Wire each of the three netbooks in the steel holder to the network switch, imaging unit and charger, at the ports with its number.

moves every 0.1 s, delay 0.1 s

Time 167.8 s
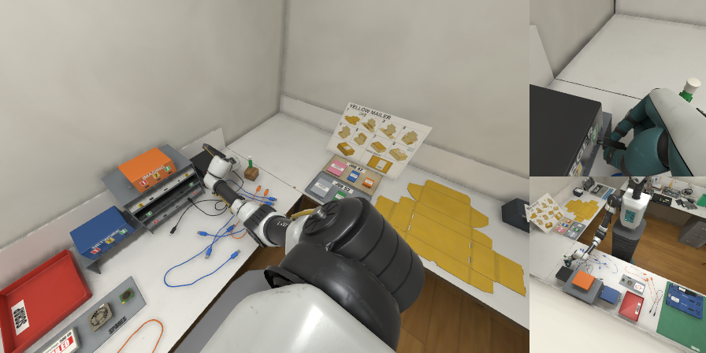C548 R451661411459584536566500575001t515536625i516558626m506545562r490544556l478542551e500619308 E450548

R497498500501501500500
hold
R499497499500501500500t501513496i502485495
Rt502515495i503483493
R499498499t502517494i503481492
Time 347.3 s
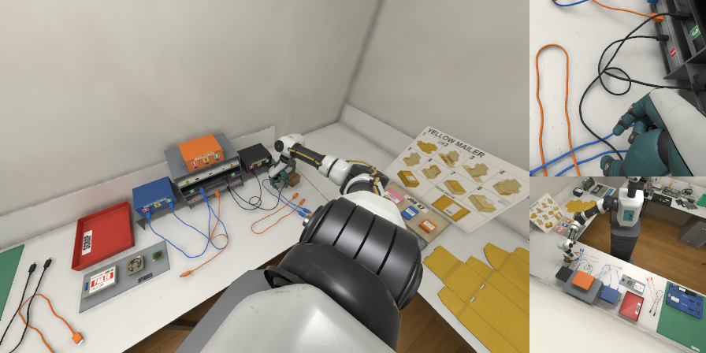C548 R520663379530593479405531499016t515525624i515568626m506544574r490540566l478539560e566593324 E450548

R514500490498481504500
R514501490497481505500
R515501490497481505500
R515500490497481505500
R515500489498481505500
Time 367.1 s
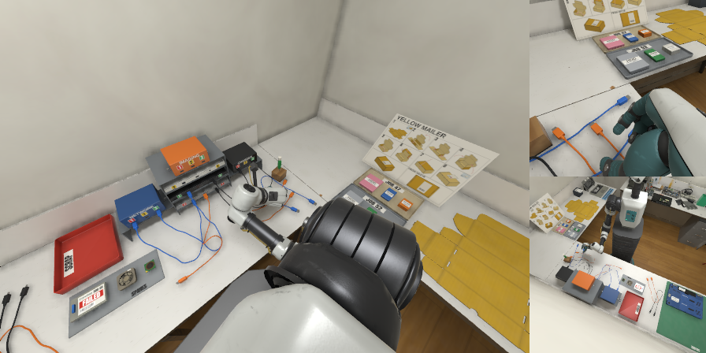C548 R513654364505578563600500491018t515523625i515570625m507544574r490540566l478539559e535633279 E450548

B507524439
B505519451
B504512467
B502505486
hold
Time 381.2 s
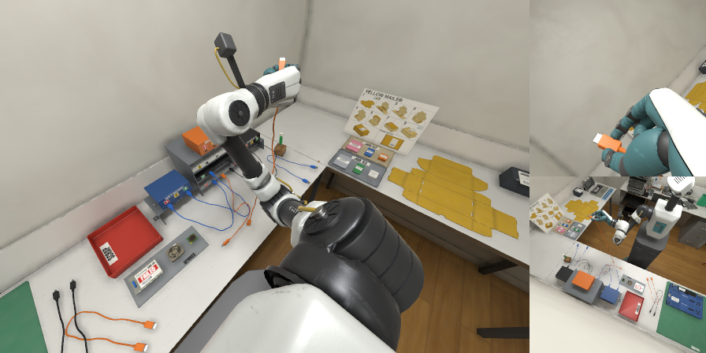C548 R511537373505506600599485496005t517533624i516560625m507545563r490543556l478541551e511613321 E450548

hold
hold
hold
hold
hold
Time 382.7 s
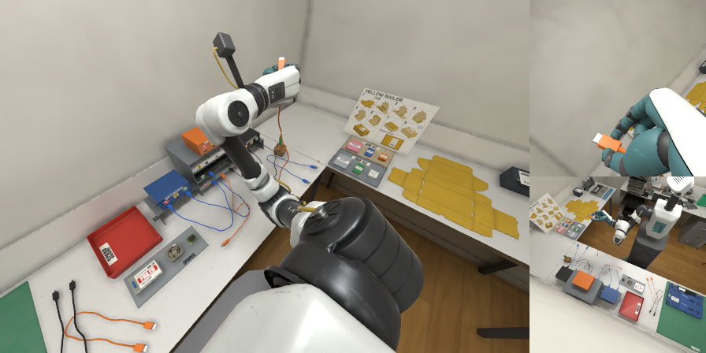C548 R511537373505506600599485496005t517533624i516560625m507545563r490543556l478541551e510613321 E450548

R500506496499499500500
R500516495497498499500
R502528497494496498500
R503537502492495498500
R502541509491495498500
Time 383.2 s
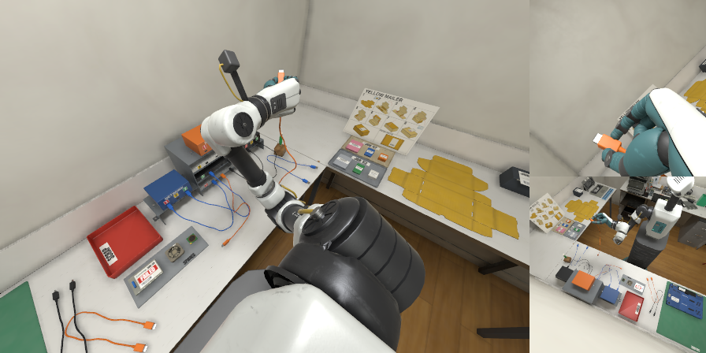C548 R511546372501511599598483501005t517533624i516560625m507545563r490543556l478541551e515616318 E450548

R501541515491495497500
R498539520491495497500t501513496i502486495
R496538522491495497500t502515496i503484495
R493537523491495498500t502518494i503482493
R490537522491494498500t502520493i503480492
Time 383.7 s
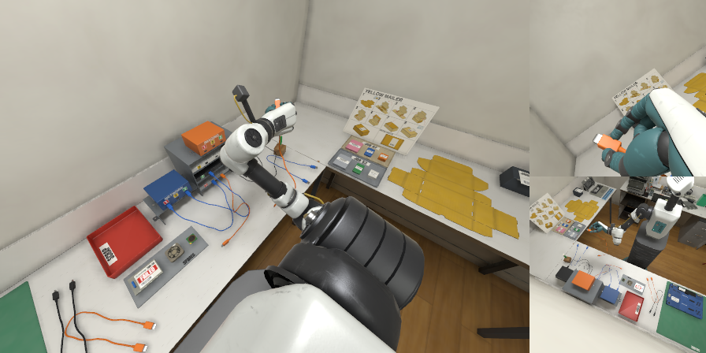C548 R510568382493527596597479513004t517533624i516560625m507545563r490543556l478541551e536620313 E450548

R488536521491493499500t502522492i503478491
R486537520491493499500t502523492i504477491
R485537518491493499500
R483538515490492499500t502519493i503480492
R480537512490492499500t503521492i500477490
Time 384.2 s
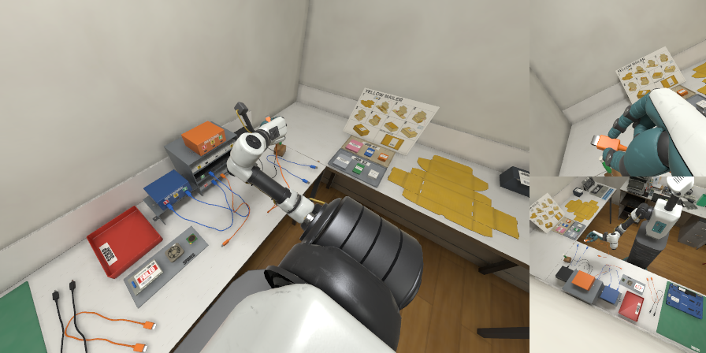C548 R504588393483542589594481527003t515534624i520560626m507545563r490543556l478541551e542621309 E450548

R478537510491491499500t505522491i501476489
R476537508491491499500t505519493i501480491
R476537505492491499500t506516495i496481492
R474536504492491499500t507515496i498484494
R473536503492491498500t505514496i502488496
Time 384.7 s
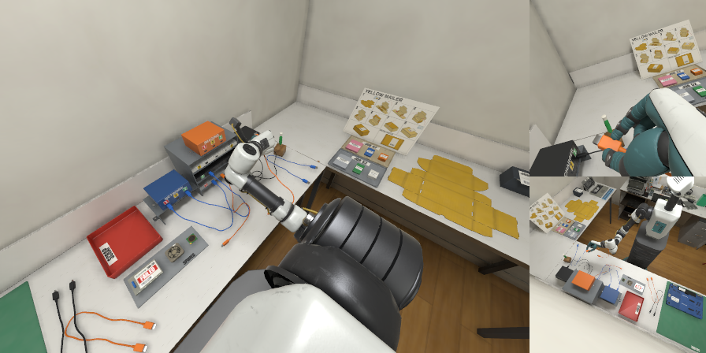C548 R491611397470557577588485546004t519533625i516559625m507545563r490543556l478541551e535626302 E450548

R473535502492491498500t501513496i502489496
R473536501492491498500t499511497i502490497
R473535500492491499500t498513496i502487496
R472535500492491499500t499511497i502489497
R472534500492491498500t500512496i502487496
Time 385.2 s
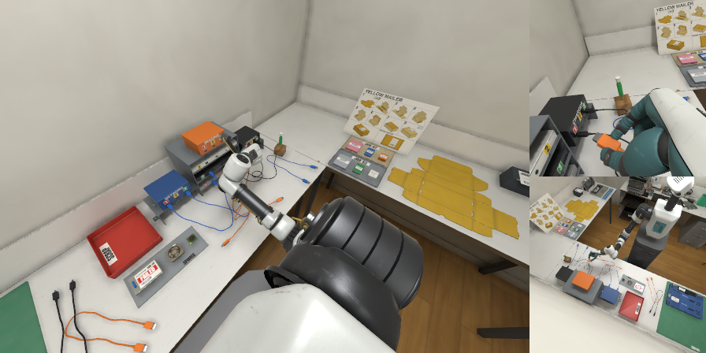C548 R477630398461568562579490560005t518533625i516561626m507545563r490543556l478541551e526629297 E450548

R471533501493491498500t500514496i502485495
R470534502492491498500t501516494i503483493
R469532503492490498500t501519493i504481492
R467530506493490498500t501521492i504479491
R467527508493490498500t501523491i503477490
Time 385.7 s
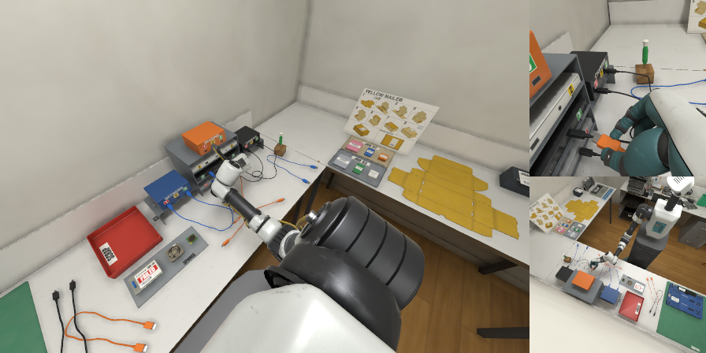C548 R463647399455576547569496572004t518534625i517560625m507545563r490543556l478541551e517629296 E450548

R471520509494492498500
R477514508495494499500
R485508506497496499500t503523492
R490504504498497499500
R495501501t504516495i499483494
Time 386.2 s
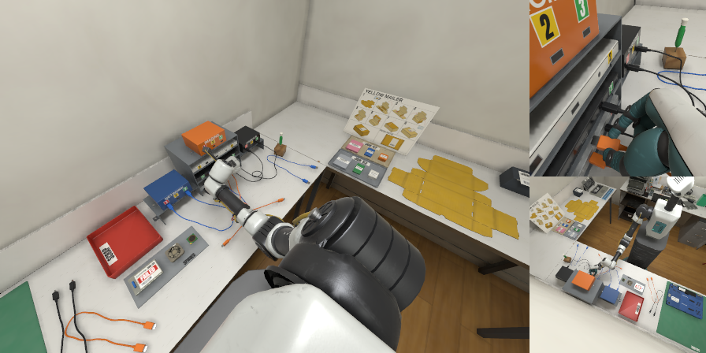C548 R451656403453581535560501580003t516534624i519560626m507545563r490543556l478541551e506625301 E450548

R498499499500499500500t504510497i498489496
hold
hold
R501498499t501511497
hold
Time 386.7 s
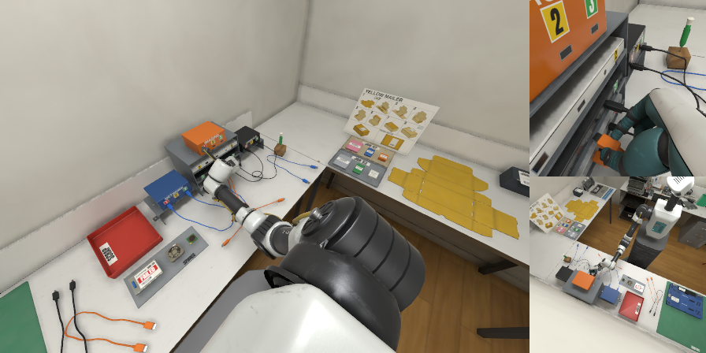C548 R449657403452581534559501581005t519533625i516560625m507545563r490543556l478541551e505624301 E450548

R501498499
R502498499
hold
R501498499t499512497
hold
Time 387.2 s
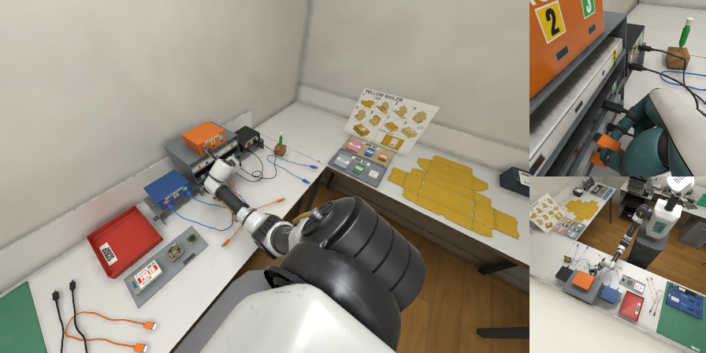C548 R450657403452581534559501581005t519533625i516560625m507545563r490543556l478541551e506624302 E450548

hold
hold
R498498499502499498500
R497498498504498496500
R497498498505498495500
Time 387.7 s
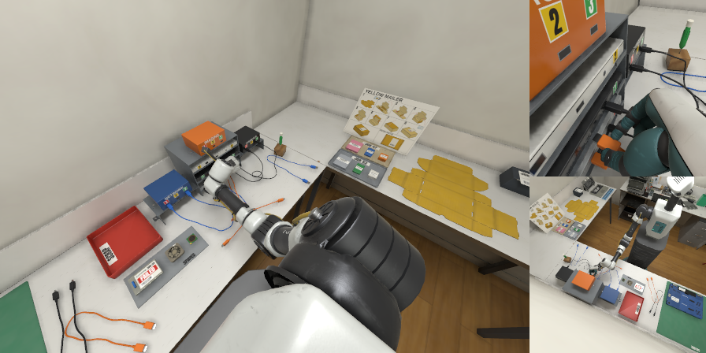C548 R450657404453581535558499581005t518533625i516560625m507545563r490543556l478541551e505624302 E450548

R497498498505498495500
R496498500
R496498501
R497498502
R497498501
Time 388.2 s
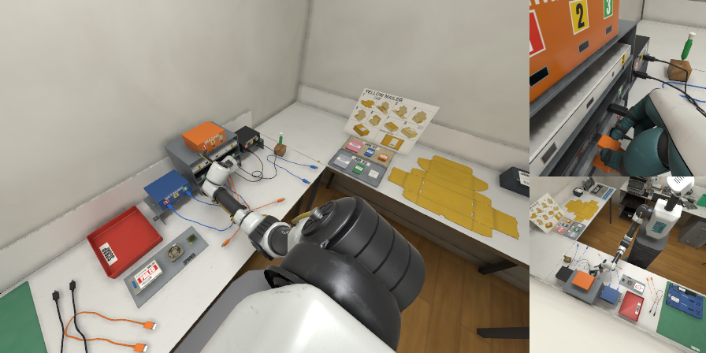C548 R448657404457582538556492582005t518533625i516560625m507545563r490543556l478541551e503624301 E450548

R498498501
R498497501501501500500
R498497501
Rt501514495i502487496
Rt502517494i503485495
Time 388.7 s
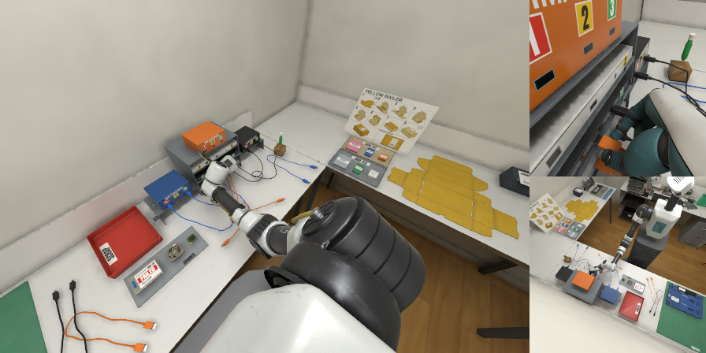C548 R447657405457582539557491582005t516533625i516560625m507545563r490543556l478541551e502623302 E450548

Rt502519494i503483494
Rt502520493i503480492
Rt503522492i504478491
R499498499500503501500t505533485i507468484
R497499499501509502500t506539479i507462477
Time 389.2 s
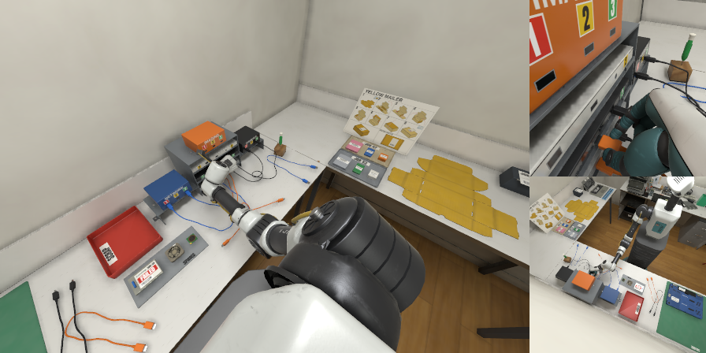C548 R447657405458582539558491581003t516534625i520560626m507545563r490543556l478541551e502623302 E450548

R494498498503513503500i504460476
R495499497503515503500t507539479i508461477
R495499498503514503500
R494499499503513503500
R494500500503510502500
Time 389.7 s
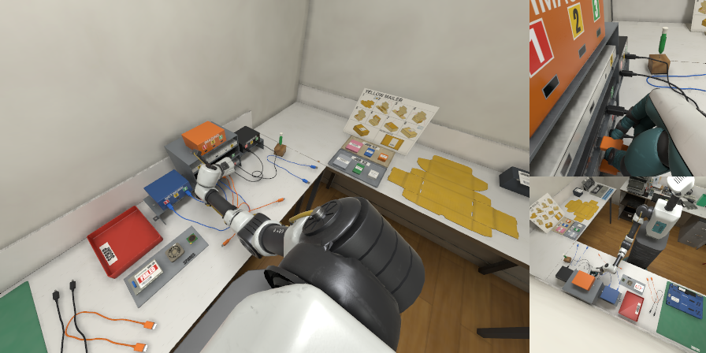C548 R446657405464578551574491566002t513536624i515561625m507545563r490543556l478541551e496621302 E450548

R495499500502506501500t511537480
hold
hold
hold
R496500502500501501500t512538479i510457474
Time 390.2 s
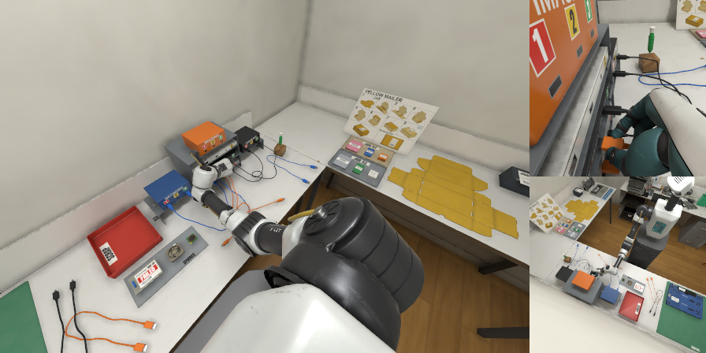C548 R445657405467577555579491560001t512537623i515562626m507545563r490543556l478541551e492619302 E450548

R496500502501503502500t513539477i511455472
R495499502502504502500
R494500503502503501500t513539477i511455471
R494499503502503501500
R495499503502502501500
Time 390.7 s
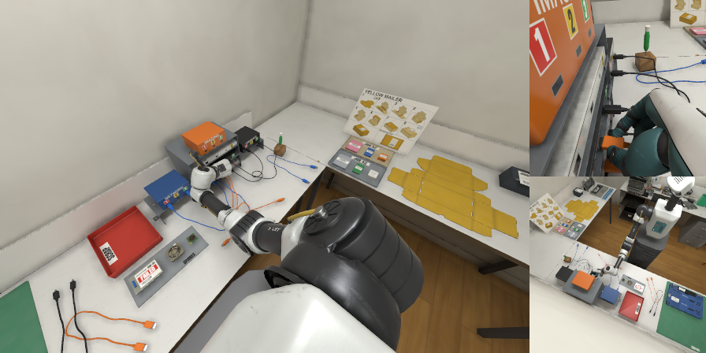C548 R445657406468575558582491556000t513539623i515563626m507545563r490543556l478541551e490618303 E450548

Rt513537479i512453471
R497499504501500501500
hold
R497498504
hold
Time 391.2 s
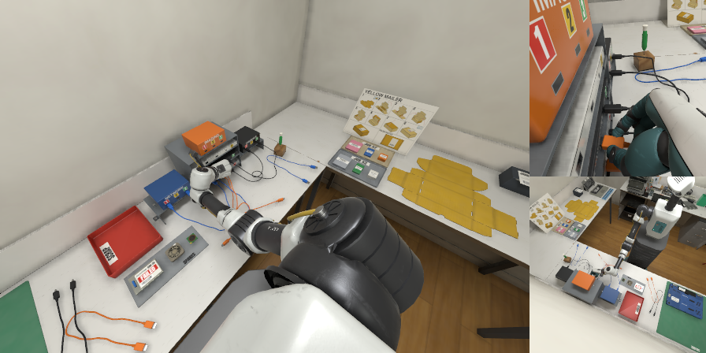C548 R444657406468574559583492555000t513539623i515564626m507545563r490543556l478541551e489618303 E450548

R496498504501501500500
R495499505502502501500
R494499505
R494498506502501502500
R494498505502501501500
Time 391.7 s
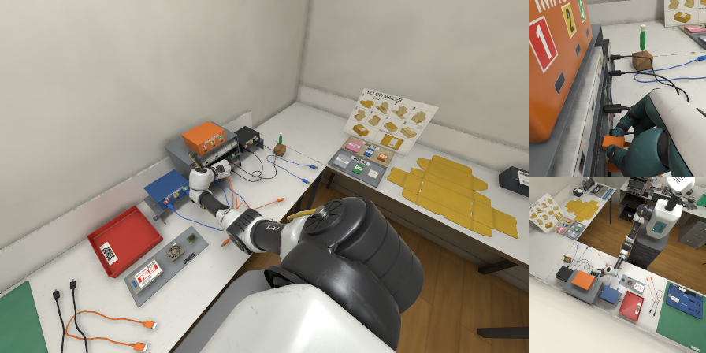C548 R444657406469573561584492553000t514540623i515564626m507545563r490543556l478541551e488617304 E450548

R495498505502501501500t513535479i512452470
hold
hold
R498498504499494499500t514531483i511455475
R500497505497488497500t514527487i510458479
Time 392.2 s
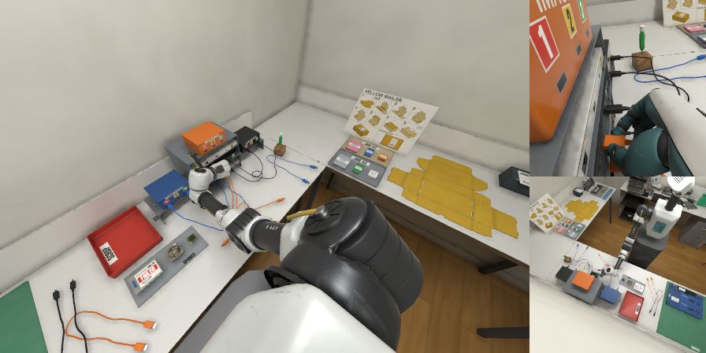C548 R443657406469572562585492552000t513541622i515566626m507545563r490543556l478541551e488616304 E450548

R501497505496485496500t513524489i508460482
R501497505497484496500t512523489i508463483
R501497505497484496500t511524489i507466484
R501497504497485497500i507469486
R501497501498490498500i506470486
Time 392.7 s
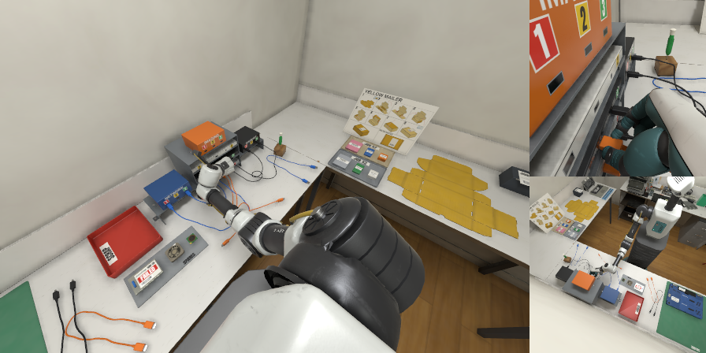C548 R445657406460579547568490573003t518535624i515560625m507545563r490543556l478541551e496621302 E450548

R502497499499496499500t507526489i506472487
R501498498
Rt505526489
hold
Rt504526489
hold
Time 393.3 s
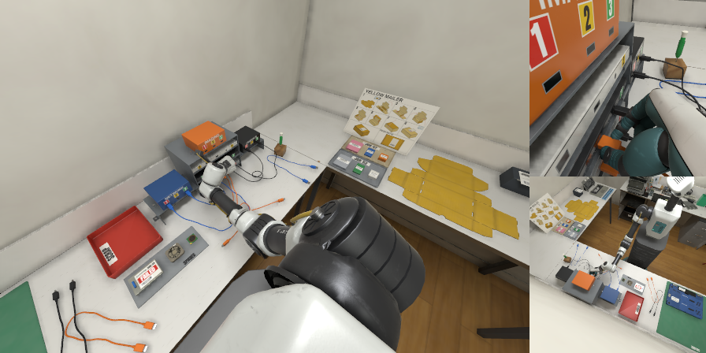C548 R446657406458580543563491577003t520534624i516560625m507545563r490543556l478541551e500622301 E450548

hold
hold
R501497498
Rt503525490
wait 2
R500497499t501513496i502486495
R499497499t500501500i500501500
Rt501498500i500502500
Rt501496500i500504500
R501495498t500490499i500508499m500500502r500499502l500499501
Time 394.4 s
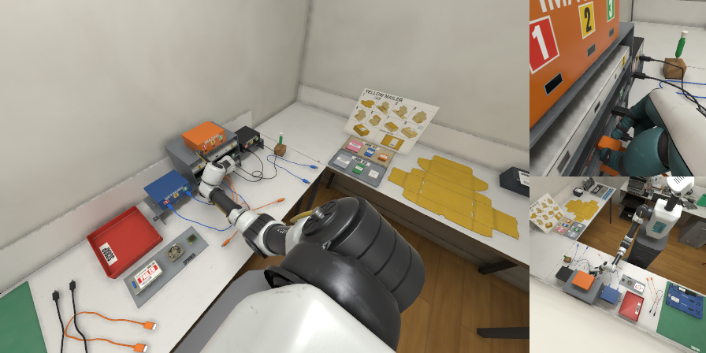C548 R446657406459580543563491577006t519532625i515562626m507545563r490543556l478541551e499622302 E450548

R503492495t497492500i499509500m499501504r500497503l500499504
R507486492i499505500m499499506r500498506l500499503
R510482489t497500500i500499500m500500506r500499504l501499505
R513480488497498498500i500498500m500500504l501499504
R516483487494495496500i500498500m500500502r500500502l501499504
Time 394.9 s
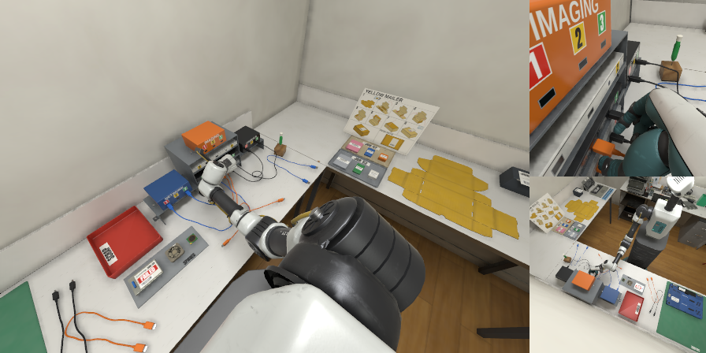C548 R448652403458580543563491577019t517524625i515570625m506545569r490540561l478540555e502624300 E450548

R519489488491492493500t499501500m500500502r500500502l500500502
R522495487489490491500m500500502r500500502
R524497485488489491500m500500502r500500502l500500501
R525496483488489491500r500500502
R525496483488489491500m500500501r500500502
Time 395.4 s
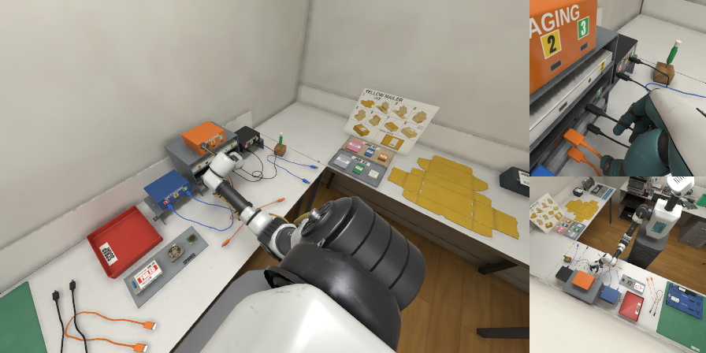C548 R458648396464590525551497586016t515525625i515569625m506545572r490540564l478539559e511626301 E450548

R524497484488488491500m500499501
R524497484488488491500
R523497484488489492500m500499501
R518496485490490493500
R513495487492492494500
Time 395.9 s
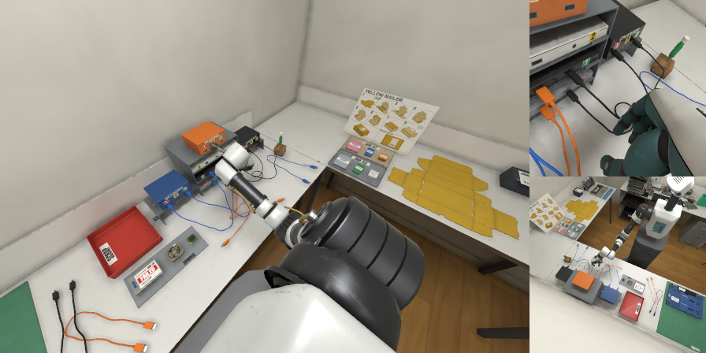C548 R471648387476597499533510594016t515525625i515568625m507543574r490540566l478539560e524625305 E450548

R506495491495495497500
hold
hold
hold
hold
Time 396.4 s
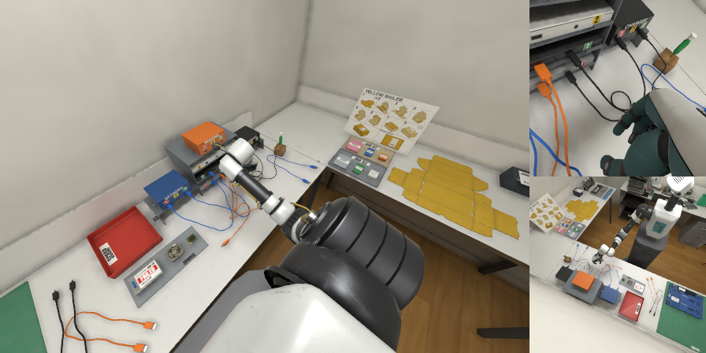C548 R475647384481598489526516595015t515525625i515568625m507543574r490540566l478539560e527624307 E450548

hold
R499499500
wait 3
B500499500
B499496502
B499492504
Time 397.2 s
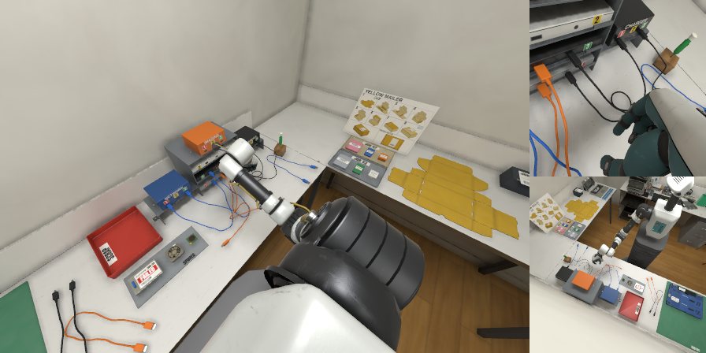C548 R475647384481598489526516595015t515525625i515568625m507543574r490540566l478539560e527624307 E450548

R501499500 B498487506
B497482508
B496477510
B496473512
B495469514
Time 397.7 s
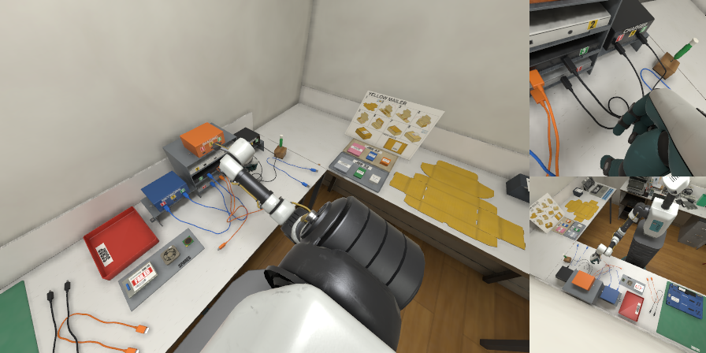C548 R475647384481598489526516595015t515525625i515568625m507543574r490540566l478539560e527624307 E450548

B494466516
B494463517
B494460519
B493457520
B493454521
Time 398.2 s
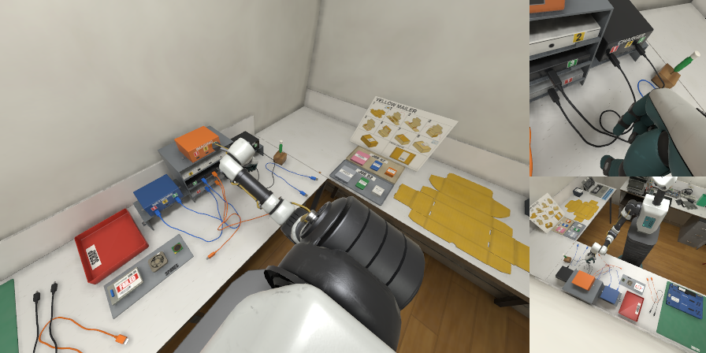C548 R475647384481598489526516595015t515525625i515568625m507543574r490540566l478539560e527624308 E450548

B492452522
B492451523
B492449523
B493449523
B492449523
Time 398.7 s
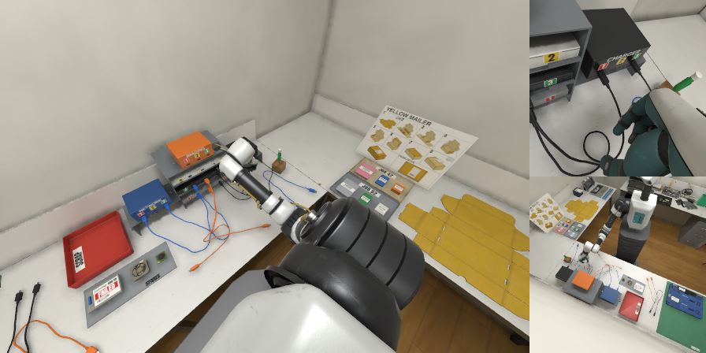C548 R475647384481598489526516595015t515525625i515568625m507543574r490540566l478539560e527624307 E450548

B492449524
B492450523
B493451522
B493452522
B493454521
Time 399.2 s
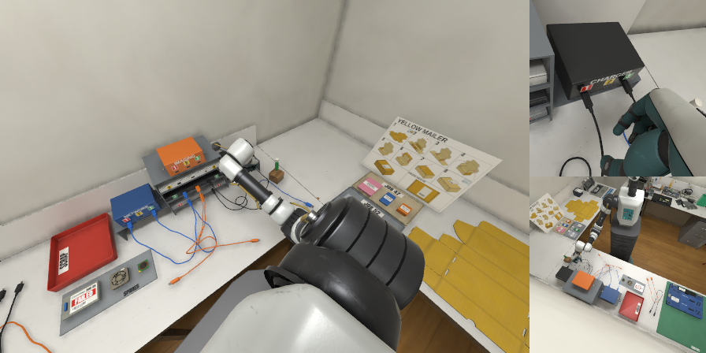C548 R475647384481598489526516595015t515525625i515568625m507543574r490540566l478539560e525624305 E450548

B493457520
B493459518
B494463517
B494465516
B495469514
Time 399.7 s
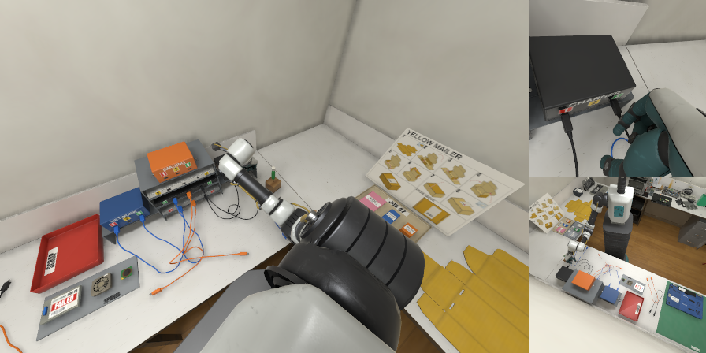C548 R474647384481598489526516595015t515525625i515568625m507543574r490540566l478539560e525624306 E450548

B496473512
B497478510
B497483509
B498487506
B498491504
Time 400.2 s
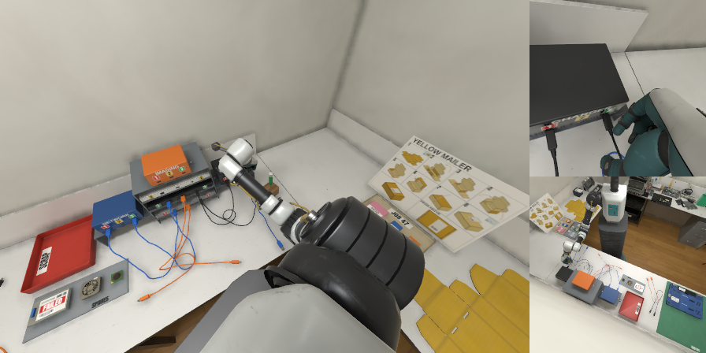C548 R474647383481598489526516595015t515525625i515568625m507543574r490540566l478539560e526624306 E450548

hold
hold
hold
hold
hold
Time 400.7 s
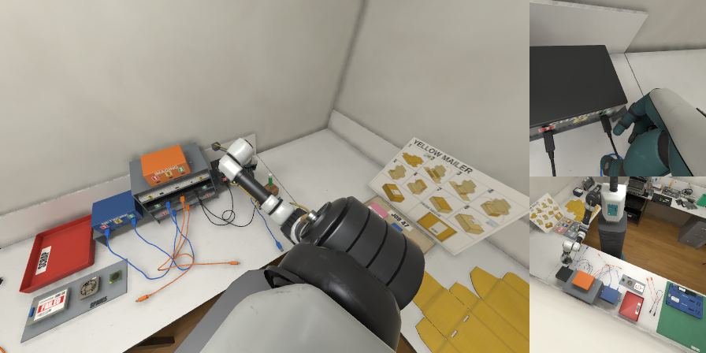C548 R475647384481598489526516595015t515525625i515568625m507543574r490540566l478539560e527624307 E450548

hold
R501502497499497499500
R501505494497493499500
R501508490495488499500
R501510488494484499500
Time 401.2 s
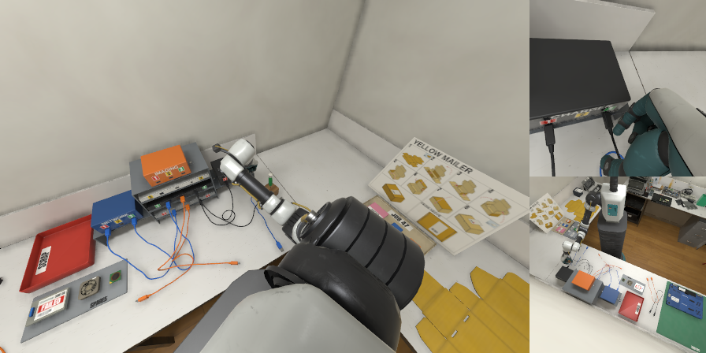C548 R475649383483597485520518596015t515525625i515568625m507543574r490540566l478539560e528624307 E450548

R501511488494482500500
R500509487495481501500
R501507487495481502500
R500506487495481502500
R501506486495481502500
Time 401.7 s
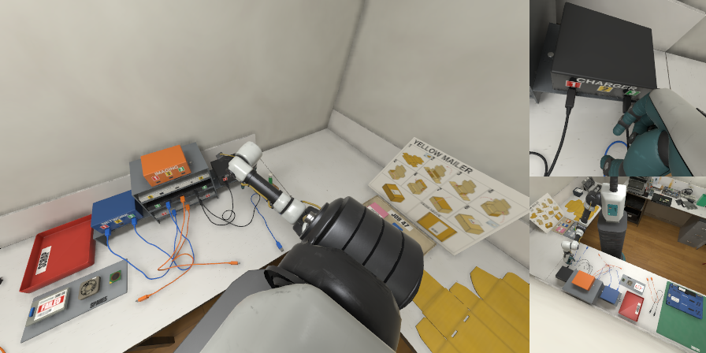C548 R476654376489595471489528595015t515525625i515568625m507543574r490540566l478539560e536623308 E450548

R501505486495482503500
R502504485495482503500
R503503485495482503500
R504503485495481503500
R505503485495481503500
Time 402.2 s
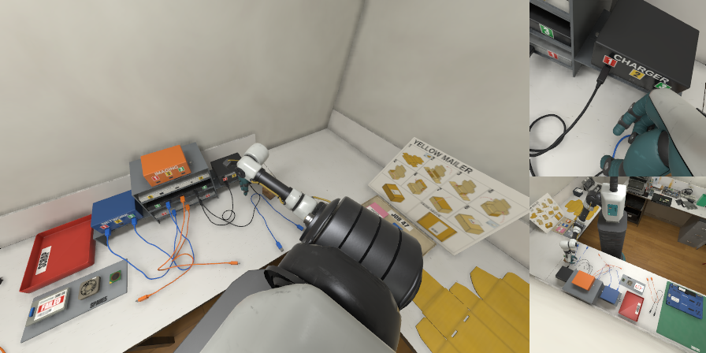C548 R477657368496592460457534584015t515525625i515568625m507543574r490540566l478539560e545619310 E450548

R506503484494482503500
R507503484494482503500
R508502484494482503500
R509502484494482503500
R510503483494482504500
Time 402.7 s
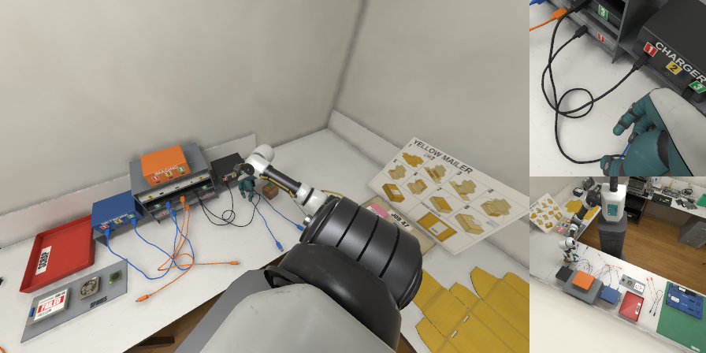C548 R481659360506587452431539561015t515525625i515568625m507543574r490540566l478539560e553614313 E450548

R510503483494482504500
R512503483494482504500
R512503483494482504500
R513503482493483505500
R513504482493482505500
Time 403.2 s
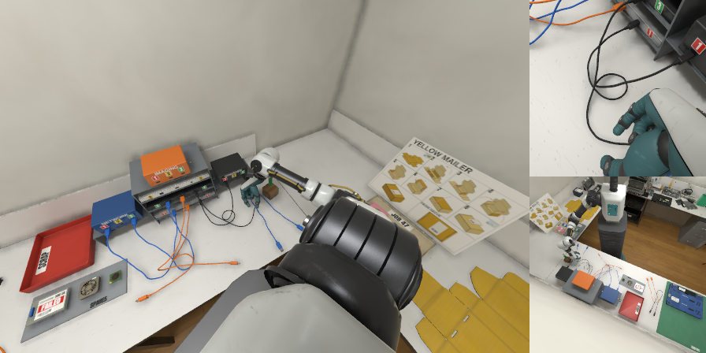C548 R487661352516583446413538532015t515525625i515568625m507543574r490540566l478539560e558610315 E450548

R514504482494482505500
R513503482494483506500
R515503483494483506500
R515504483494483507500
R515504483494483507500
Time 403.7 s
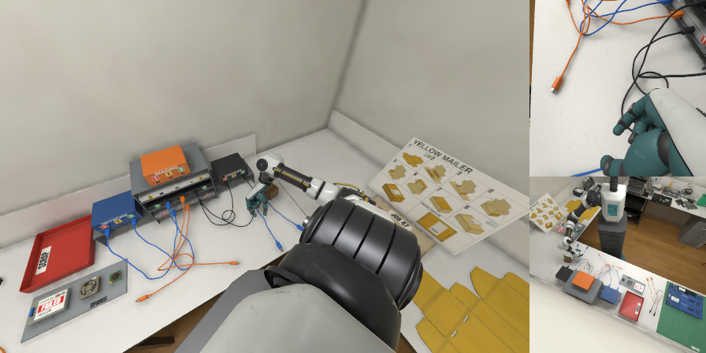C548 R495664343525579444405530499015t515525625i515568625m507543574r490540566l478539560e561608315 E450548

R514504484495483508500
R514505484495483508500
R514506484494484509500
R514507485494484509500
R514508486495485509500
